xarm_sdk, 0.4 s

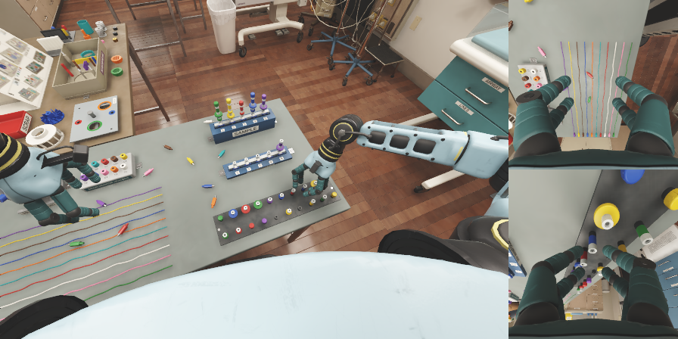R 339 -213 54, -25 36 -90, -83 -55 1, 25, tips 18 -21 131, 19 21 131, -19 20 131, -19 -21 131. L 314 303 253, 0 0 -100, -98 -19 0, 61, tips 18 38 131, 19 -39 131, -19 -38 131, -19 38 131. Base. Head -10 60. Camera 118 -11 609, 49 -9 -87, -17 -99 0
right.set_servo_cartesian([339.1, -213.2, 54.0, 179.7, 26.0, -56.7])
right.set_gripper_position(192)
right.move_thumb(18.3, -20.8, 130.7)
right.move_index(18.6, 20.7, 131.3)
right.move_middle(-18.6, 20.4, 130.6)
right.move_ring(-18.6, -20.7, 130.6)
left.set_servo_cartesian([314.2, 303.1, 253.4, 179.9, -0.3, -79.3])
left.set_gripper_position(462)
left.move_thumb(18.3, 38.3, 131.2)
left.move_index(18.6, -38.5, 130.9)
left.move_middle(-18.6, -38.3, 131.1)
left.move_ring(-18.6, 38.2, 131.3)
base.move(0.0, 0.0, 0.0)
head.move(-9.9, 60.2)

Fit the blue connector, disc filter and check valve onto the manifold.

right.set_servo_cartesian([339.1, -212.9, 51.6, 179.7, 25.9, -56.6])
right.move_index(18.6, 20.6, 131.3)
right.move_middle(-18.6, 20.5, 130.5)
right.move_ring(-18.6, -20.3, 130.4)
left.set_servo_cartesian([314.0, 303.2, 253.3, 180.0, -0.2, -79.3])
left.move_thumb(18.3, 38.2, 131.2)
left.move_index(18.6, -38.2, 130.9)
left.move_middle(-18.6, -38.8, 130.6)
left.move_ring(-18.6, 38.2, 131.2)
base.move(-0.2, -0.2, 0.0)
